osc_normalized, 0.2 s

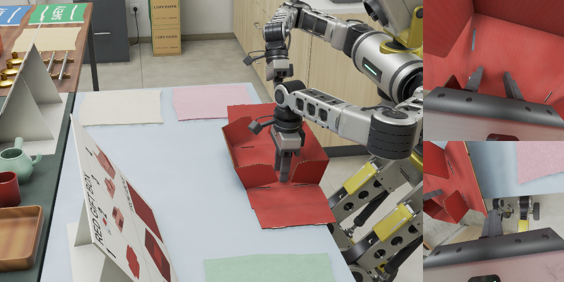R 319 -135 60, 3 49 -87, -4 -87 -49, 0. L 395 166 15, 5 0 -100, -4 -100 0, 45. Base. Camera 753 1302 739, -14 -87 -48, -99 16 -1

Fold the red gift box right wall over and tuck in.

[0.083, 0.118, 0.152, 0.000, 0.000, 0.000, 1.00, 0.000, 0.000, 0.000, 0.000, 0.000, 0.000, 0.17, 0.000, 0.000, 0.000]
